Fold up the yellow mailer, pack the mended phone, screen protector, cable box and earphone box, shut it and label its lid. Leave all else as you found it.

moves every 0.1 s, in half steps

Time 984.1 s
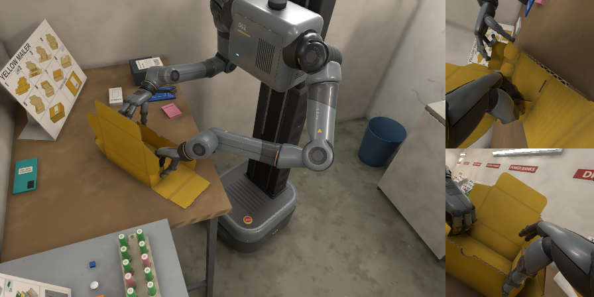C547 R428709476479580444455441433096t517487621i529606623m506607624r487540567e514699577 L458726432460585466577510437000t515460622i524446625m506446624r487446620e581680417

hold
hold
Rt500500499
Rt500497498
Rt499495498
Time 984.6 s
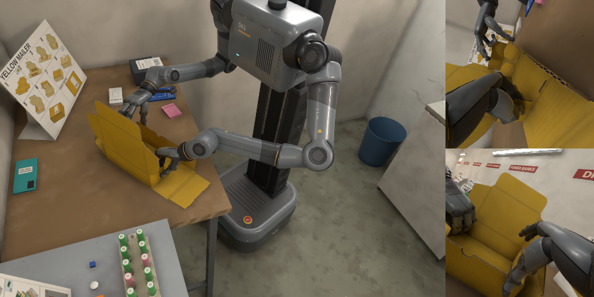C547 R428709476479580444455441433096t517486620i529606623m506607624r487540567e514699577 L458726432460585466577510437000t515460622i524446625m506446624r487446620e581680417

hold
Rt500500501
Rt500503502
hold
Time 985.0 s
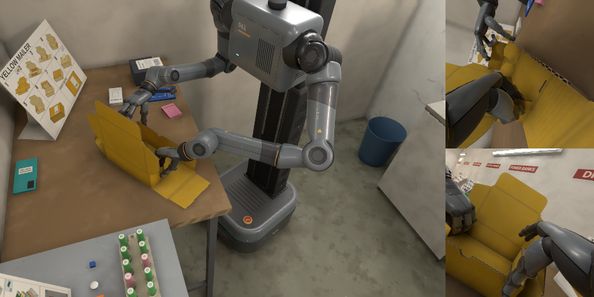C547 R428709476479580444455441433096t516484619i529606623m506607624r487540567e514699577 L458726432460585466577510437000t515460622i524446625m506446624r487446620e581680417

Rt500503502
hold
Rt501503501
hold
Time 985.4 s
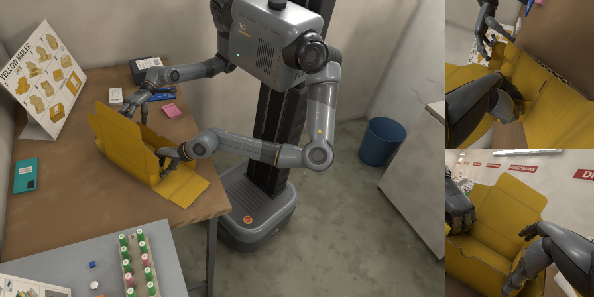C547 R428709476479580444455441433096t517486621i529606623m506607624r487540567e514699577 L458726432460585466577510437000t515460622i524446625m506446624r487446620e581680417

Re487496514
Re464486543
Rt500502500e449478557
Re446474553
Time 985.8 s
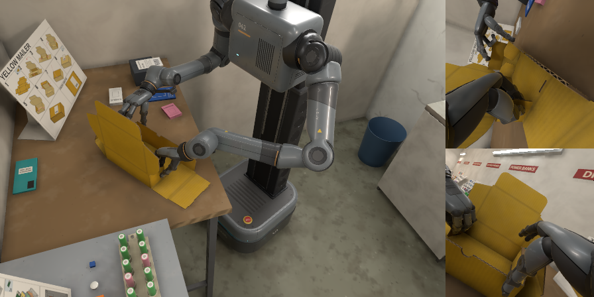C547 R428709476479580444455441432096t517487621i529606623m506607624r487540567e508697584 L458726432460585466577510437000t515460622i524446625m506446624r487446620e581680417

Re448472548
Rt500501500e450470540
Rt500498499e454472535
Rt500495498e458472530
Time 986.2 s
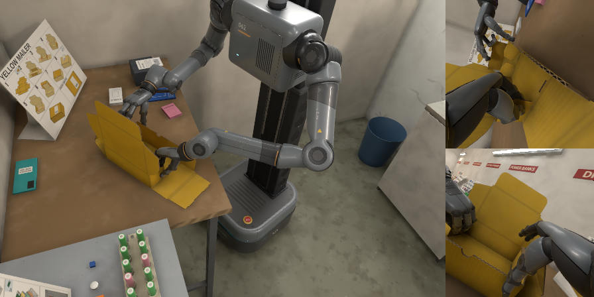C547 R428709476479580444455441433096t517486620i529606623m506607624r487540567e497691594 L458726432460585466577510437000t515460622i524446625m506446624r487446620e581680417

Re460472524
Rt500500501e463474521
Rt500503502e466476518
Rt500504502e468476514
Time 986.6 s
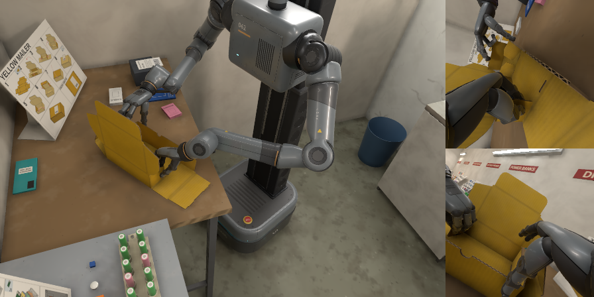C547 R428709476479580444455441433096t517485620i529606623m506607624r487540567e489685598 L458726432460585466577510437000t515460622i524446625m506446624r487446620e581680417

Re470476513
Rt500503501e471478509
Rt500503501e471478509
Re472478507
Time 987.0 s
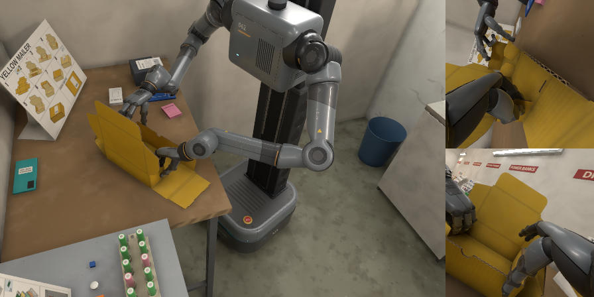C547 R428709476479580444456441433096t517487621i529606623m506607624r487540567e483680601 L458726432460585466577510437000t515460622i524446625m506446624r487446620e581680417

R496502499500500500500e477480507
R503500503504508512500e512504502 Lt505476489i498519491
R508498507508518526500t500502500
R508498509507524528500t499500500
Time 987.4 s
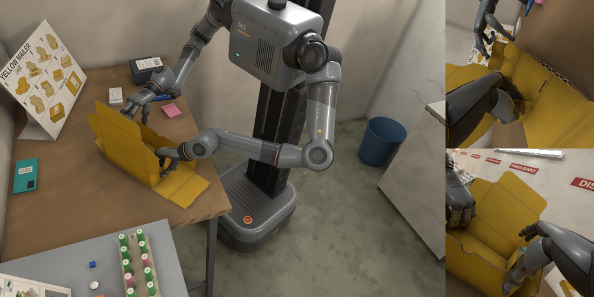C547 R429709478464578449457438434096t517488621i529606623m506607624r487540567e486681601 L458726432460585466577510437000t515460622i524446625m506446624r487446620e582680417

R503498505506524521500t500499500
R499500502503526516500
R499500502504526514500e557534469
R499500504504526512500
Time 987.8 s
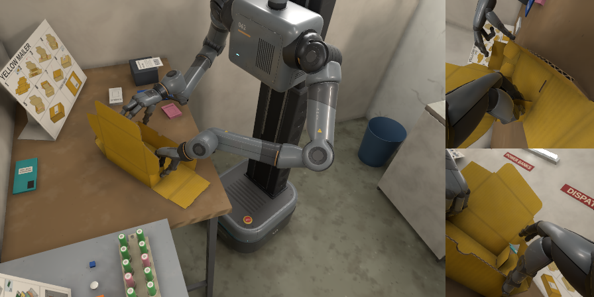C547 R429708479446574461453434441096t517487621i529606623m506607624r487540567e500690595 L458726432460585466577510437000t515460622i524446625m506446624r487446620e581679417

R497502503504526508500
R495504503503526505500
R494502500503528505500
R493502502503534503500e520522458
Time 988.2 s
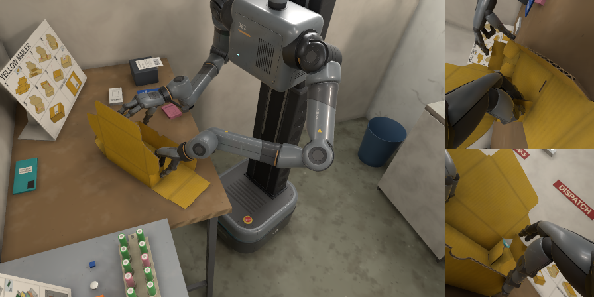C547 R428708481437572472446433449096t517487621i529606623m506607624r487540567e508695587 L458726432460585466577510437000t515460622i524446625m506446624r487446620e581679417

R490502505502540501500e511522455
R492502504500530500500e506516464
R496502501
hold
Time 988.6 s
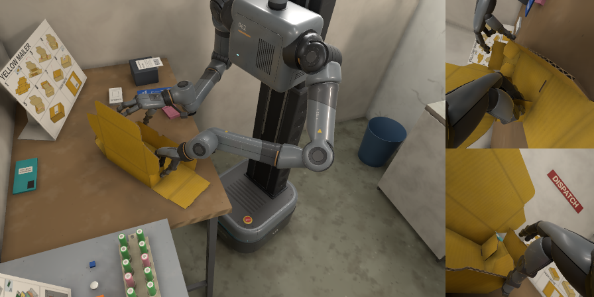C547 R427708482432572486437433461096t517487621i529606623m506607624r487540567e510698580 L458726432460585466577510437000t515460622i524446625m506446624r487446620e581680417

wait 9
Rt500501500
hold
Rt500500499
Rt500499499
Rt500496498
Rt500498500
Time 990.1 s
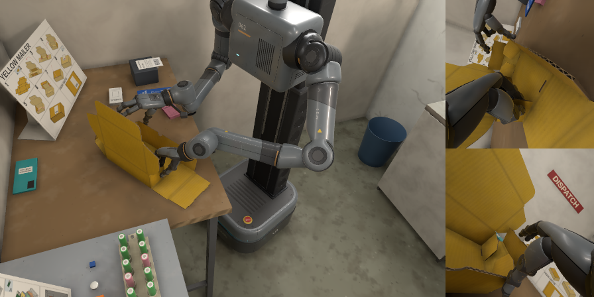C547 R427708482432572486437433461096t517485620i529606623m506607624r487540567e510698581 L458726432460585466577510437000t515460622i524446625m506446624r487446620e581680417

Rt500500501
Rt500502502
hold
Rt500501501
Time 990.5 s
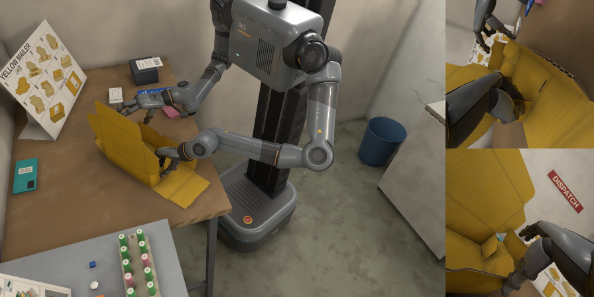C547 R427708482432572486437433461096t517486622i529606623m506607624r487540567e510698580 L458726432460585466577510437000t515460622i524446625m506446624r487446620e581680417

hold
R496500499500508500500
R492500499498520499500
R491502501499528497500
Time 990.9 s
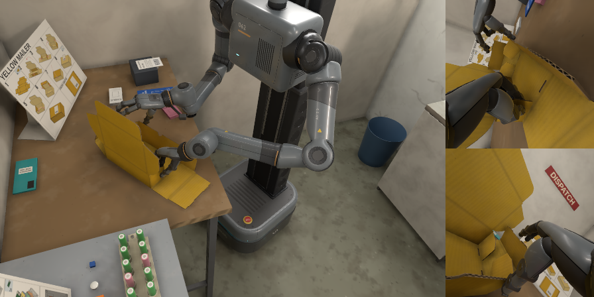C547 R426708483431572492433433468096t517486621i529606623m506607624r487540567e511699577 L458726432460585466577510437000t515460622i524446625m506446624r487446620e581680417

R492504504499530497500e504512457
R489504507501532492500t500501500e484510459
R484506509499536483500e469510454
R484510503498520474500e458504473
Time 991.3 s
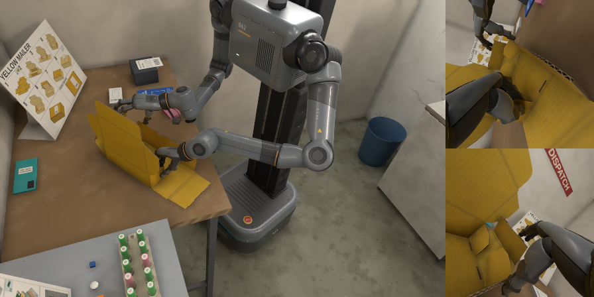C547 R424709485438578507422439486096t516487621i529606623m506607624r487540567e509702568 L458726432460585466577510437000t515460622i524446625m506446624r487446620e581680417

R487512495496498469500t500505502i500496501m500496500e462498500
R491510495496482475500t501504501i500498501m500498500e478496520
R500506494496474488500t501507502i500497501m500495500e490492537
R507504492496468501500t501506502i500497501
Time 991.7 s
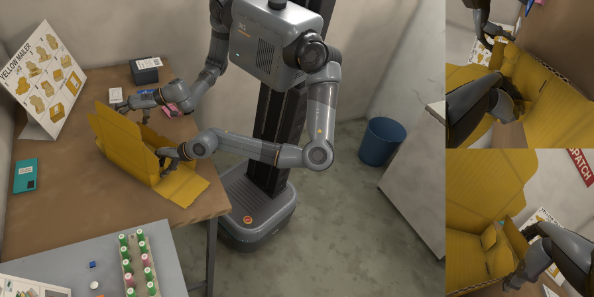C547 R424711484449586496417450476094t517492623i529603624m506603624r487540567e503701571 L458726432460585466577510437000t515460622i524446625m506446624r487446620e581680417

R510502489497462509500i500496501m500498500
R513502487497458509500t500502501m500499501
R513502487499456508500t500510502i500495502m500495501r500500498
R510504484503454505500t500521502i499490502m500489500r500500497
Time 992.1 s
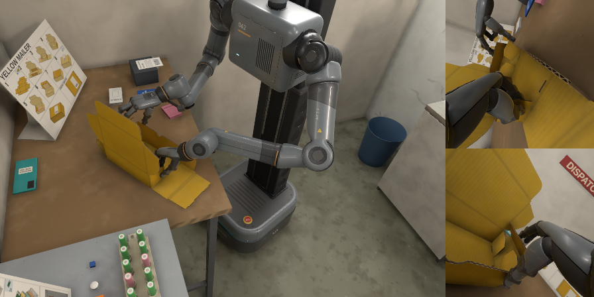C547 R427711481447582479432444452084t517498625i528599626m506599625r487540566e500696585 L458726432460585466577510437000t515460622i524446625m506446624r487446620e581679417

R506506481506454502500t501532501i499484502m500484500r500500497
R505508480513458500500t501527499i499486501r500500497
R502506482517464499500t501514498i500489500m500493500r500500497e423458529
R503508480522470499500t501502498i500494499r500500497 L504522495i498520490r500501500
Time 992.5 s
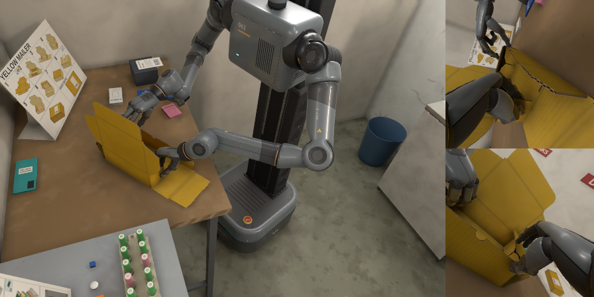C547 R428712477454585473451451428046t516521625i527583627m506585625r487540562e487688593 L458726432460585466577510437000t515460622i524446625m506446624r487446620e581680417

R503510480526474498500t502511496i499486497m500486498
R503512480529482501500t501506499i500496499m500494499r500501500
R499512483531492508500t500503502i500503501m500502501r500500502
R501512485530498510500t500500502m500508501
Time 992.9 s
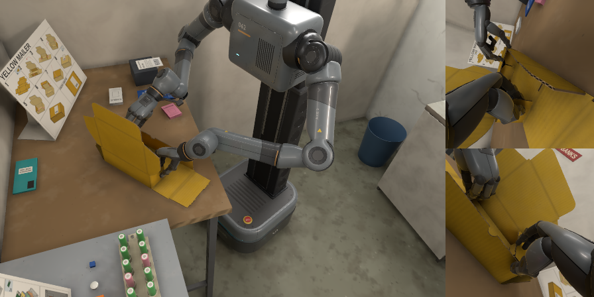C547 R429714475454588485460464416040t515522625i526578626m506578624r487541562e473681591 L458726432460585466577510437000t515460622i524446625m506446624r487446620e581680417

R499512489528500510500t501505501i500501500m500501501
R498512493526504511500t501505500i500499500m500499500
R498512493525508513500t501504500i500501500m500499500
R497514495525510513500t501500500i500504501m500504500
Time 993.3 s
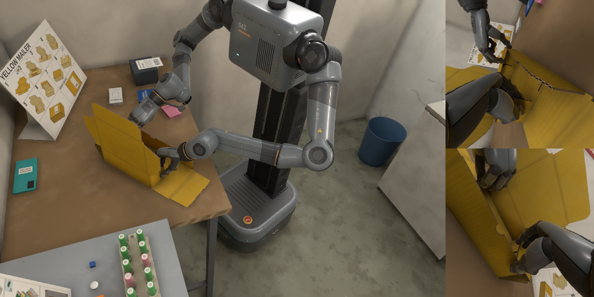C547 R429715474446584503461478411044t515521626i527581627m506582625r487540563e468683584 L458726432460585466577510437000t515460622i524446625m506446624r487446620e581680417

R496516499528510512500t502500499i500502500m500505500 L503522497
R496516501521508505500i500499499m500506500
R496516501511504499500i500497499m500505501
Ri500497499m500505502
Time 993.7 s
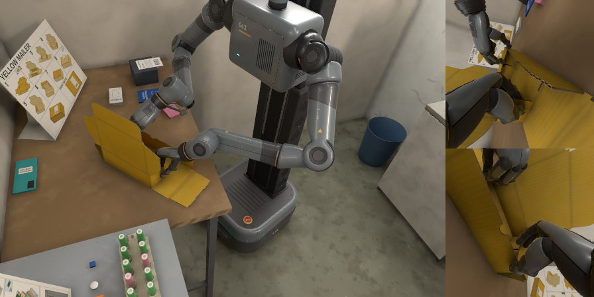C547 R429715474441580515458486410045t517521625i527581626m506584623r487540563e467685578 L458726432460585466577510437000t515460622i524446625m506446624r487446620e581680417

Rt499500501i500496500m500505503
Ri500497500m500506503
Rt499500500
hold
Ri500499500
Rm500507503
hold
Rm500508502
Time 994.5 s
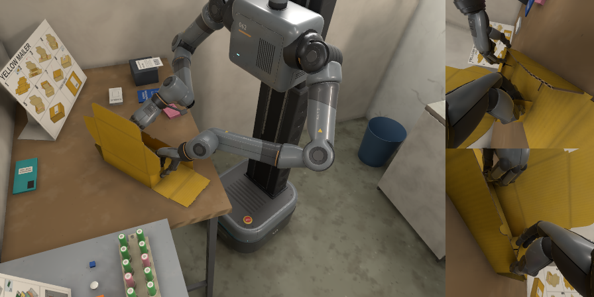C547 R430715474441580515458486410043t516521625i526578626m506584625r487540563e467685578 L458726432460585466577510437000t515460622i524446625m506446624r487446620e581680417

hold
hold
Rm500509502
hold
hold
Rm500509502
Rm500510502
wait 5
Rm500509501
hold
hold
hold
Ri500500499
Rm500507501
hold
Rm500506501
hold
hold
Ri500499501m500505502
hold
Lt504477490i498521490r500502499
hold
Rm500505501
Rm500504501
hold
hold
hold
hold
Rm500503501
hold
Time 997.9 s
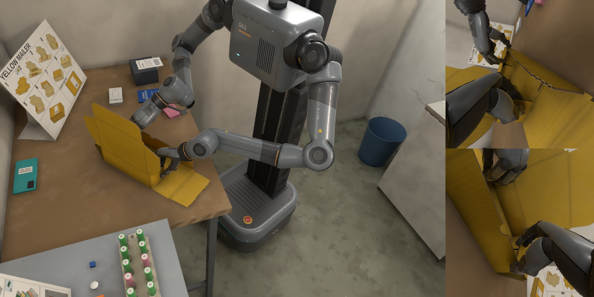C547 R429715474441579515458486410044t516521625i526577626m506587625r487540563e467685578 L458726432460585466577510437000t515460622i524447625m506446624r487446620e581680417

hold
hold
Rm500503502
hold
Rm500502502
Ri500501499
hold
Ri500501500
hold
Rm500502501
Ri500499500
hold
hold
Rm500502501
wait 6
R494514500496498501500t500502500i500497500m500499501
R494510500488492504500t500497500i500502501m500504501
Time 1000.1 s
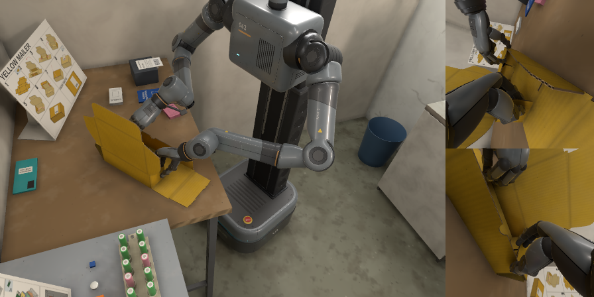C547 R429715474440579512459483410043t516521625i526577626m506585625r487540563e467685579 L458726432460585466577510437000t515460622i524447625m506446624r487446620e581680417

R494506498485490506500i500504501
R495500496483490507500t500505500i500496499m500497500e505488529
R497496501477492505500t501502501i500499500m500499500
R501494504472494503500t501507500i500497499m500495499
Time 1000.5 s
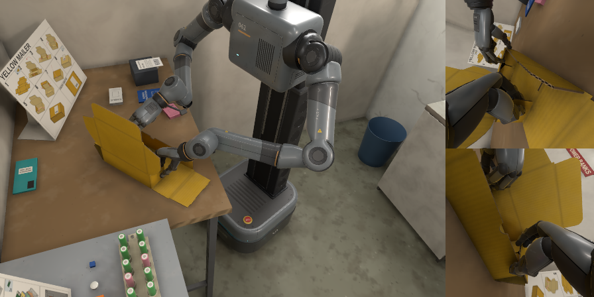C547 R429715474436577497467469411045t515519626i526576626m506586626r487540563e469682587 L458726432461585466577510437000t515460622i524447625m506447624r487446620e581680417

R502492507472494503500t501501500i500505501m500503500
R500492506474496502500t500511500i500495499m500493500
R501494504477496500500t500505500i500500499m500499500
R499496502477498499500t500511499i500495499m500493499
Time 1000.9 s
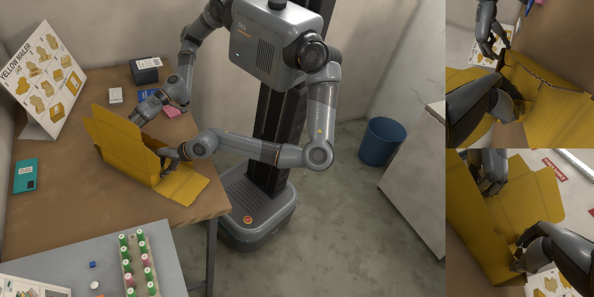C547 R430712475435573479471451418040t516523626i526574625m506583626r487540563e476682594 L458726432461585466577510437000t515460622i524447625m506447624r487446620e581680417

R497494501480498497500t501503498i500503500m500501499
R496494501482498498500t501512498i500495499m500494499 Lt505476489i498521489m500507496r500501500
R494496498484500497500t501505499i500501500m500501500
R492496497485502495500t501507499i500498499m500498500e512504502
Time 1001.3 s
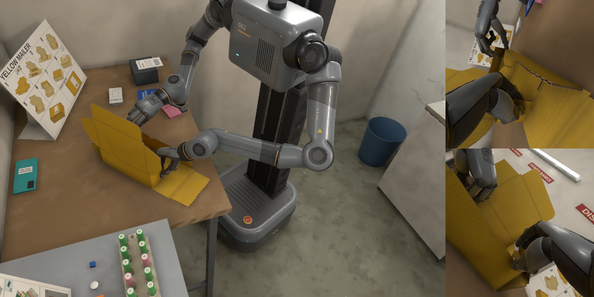C547 R429711475437571469470441425032t516528625i526573625m506579625r487540563e481683596 L458726432461585466577510437000t515460622i524447625m506447623r487446620e581680417

R492494497485504493500t501499499i500505501m500505500
R491494497487506494500t501506500i500497500m500497500
R491494497489508494500t501500500i500502501m500502500
R491498497491512495500t500503500i500497499m500498500
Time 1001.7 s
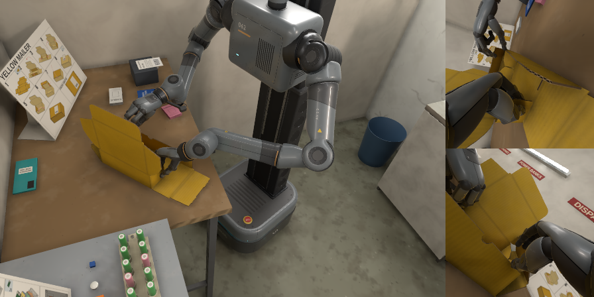C547 R428709475439571464466436432032t516528625i526574625m506580625r487540563e484685596 L458726432461585466577510437000t515460622i524446625m506447623r487446620e581680417

R488498498491518495500t500496500i500504501m500505500
R487496500491522495500t500504500i500496499m500496500
R485496499494528498500t500499500i500502500m500501500
R485498499496532499500t500493500i501507501m500507500
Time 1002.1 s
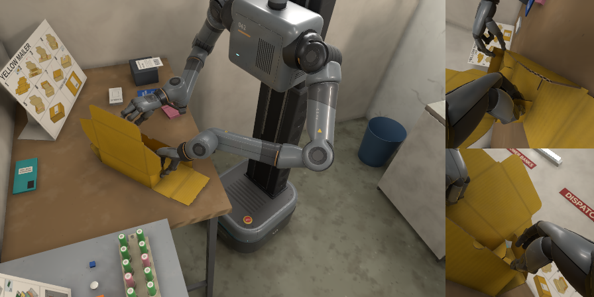C547 R426708475437571468454433442034t516526626i526573625m506580625r487540563e489690591 L458726432461585466577510437000t515460622i524446625m506447623r487446620e581680417

R490500499498520499500t501483498i502517502m500514500r500500501
Rt501472496i502520501m500517500r500500502
Rt502464495i502518499m500518500r500500503
R499504497501500498500t503467495i501514497m500514500
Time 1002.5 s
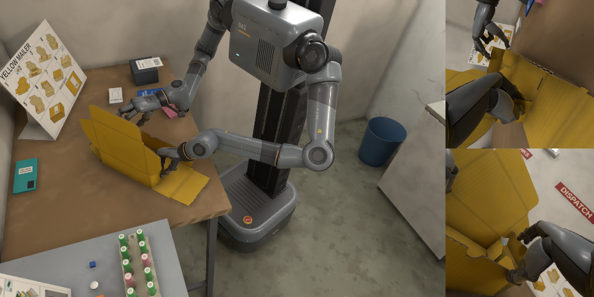C547 R425708476434571475447432449083t517499623i528597626m506600625r487540565e490692587 L458726432461585466577510437000t515460622i524447625m506447623r487446620e581680417

Rt501485497i501509497m500507499
Rt499498500r500500501
Rt499505502
R498502499
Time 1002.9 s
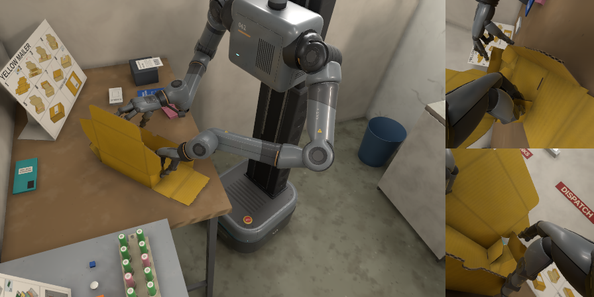C547 R425708476434571475447433449096t517486621i529602625m506607624r487540567e491693587 L458726432461585466577510437000t515460622i524447625m506447623r487446620e581680417

R498502499500502500500i500504499
R496502501501512503500
R494502504501520503500 Lt505477490m500506498
R494502504501524503500
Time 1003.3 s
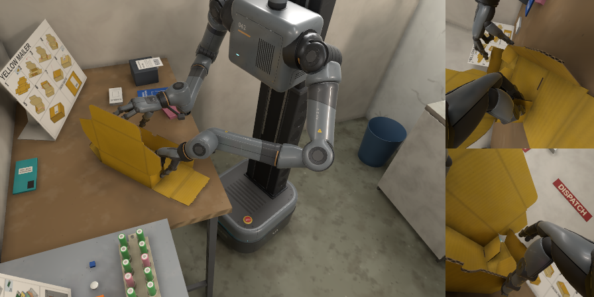C547 R424708477431570482443432454096t517486622i529605624m506607624r487540567e492694584 L458726432461585466577510437000t515460622i524447625m506447624r487446620e581680417

R494504506501526503500
R492504506504530501500i500501500e512520460
R492502506504534499500
R490502505504536499500
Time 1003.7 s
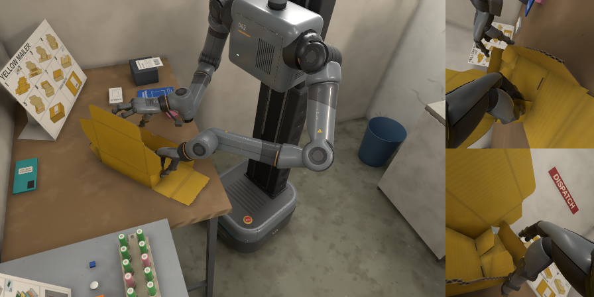C547 R423708479428570500434432468096t517487622i529605624m506607624r487540567e496699575 L458726432461585466577510437000t515460622i524447625m506447624r487446620e581680417

R492502504503534497500
R490504503503528491500
R488506504503522486500
R488508504502520482500t500501500
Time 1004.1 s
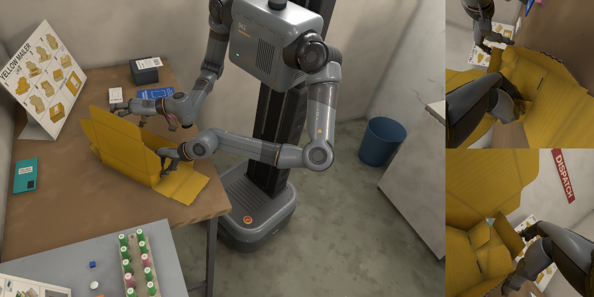C547 R421709481434574514425437479096t517487622i529605624m506607624r487540567e499702564 L458726432460585466577510437000t515460622i524447625m506447624r487446620e581680417

R489508502503518480500e492502461
R489508501501512479500e474498476
R487508500499508478500e468496489
R487510500500506477500e470494490
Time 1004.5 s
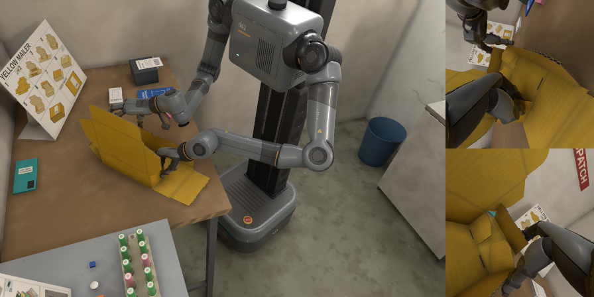C547 R420711482448583520415450487096t517487621i529605624m506607624r487540567e495702558 L458726432460585466577510437000t515460622i524447625m506447624r487446620e581680417

R489510501498504476500t500503501i500499500m500498500e484496486
R489512501497504472500t500504501e494500481
R491514501498502470500t500506502i500498500m500497500e491500484
R496510494497492478500t500506503i500501500m500498501e490498499
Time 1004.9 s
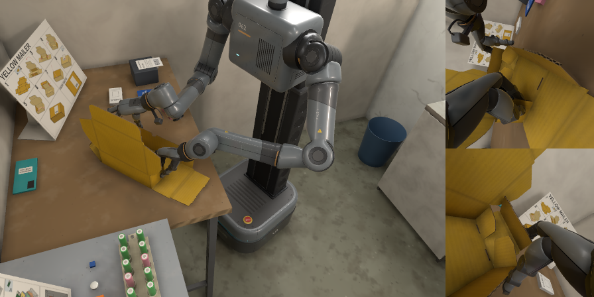C547 R419713482467592519406468490096t516489622i528600625m506605624r487540567e492701555 L458726432460585466577510437000t515460622i524447625m506447624r487446620e581680417

R499506491495484490500t501511503i500499500m500495501r500500498
R505504491496484501500t501520503i500495501m500490501r500500497
R507502492496488505500t501527502i499488502m500486500
R507502492497490508500t501524501i499488502m500488500r500500497
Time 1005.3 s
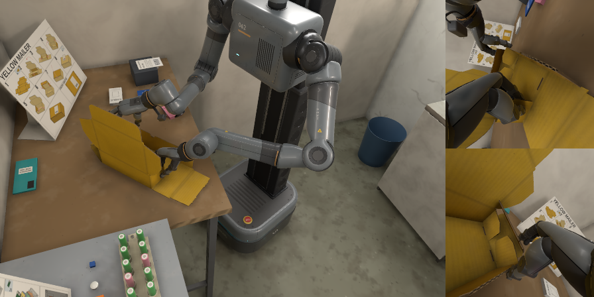C547 R420713480466593512407469480063t517513626i528593627m506592625r487540564e492701559 L458726432461585466577510437000t515460622i524447625m506447624r487446620e581680417

R506502494497492509500t500512499i500490500m500492499r500500497
R508504496497492509500t500499499i500492499m500498500r500500497
R510504495499492510500t500492499i500498498m500502500r500500497
R510504495499492508500t500490499i501501498m500503500r500501498
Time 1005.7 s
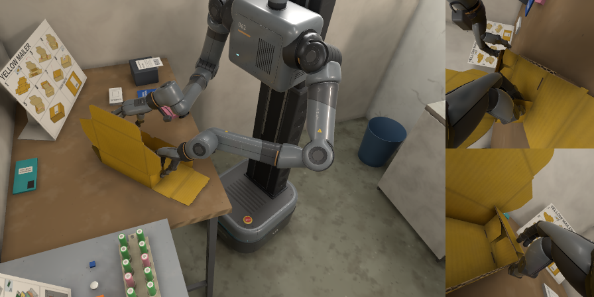C547 R421713480458590508411461476057t516514625i527587626m506589625r487540560e493701563 L458726432461585466577510437000t515460622i524447625m506447624r487446620e581680417

R508502496499492508500i500503498r500501500
R506502496497492508500t501498499r500500502
R506502496497492508500t501501499i500500499m500498500
R506500496497492508500t501504500i500497500m500496500
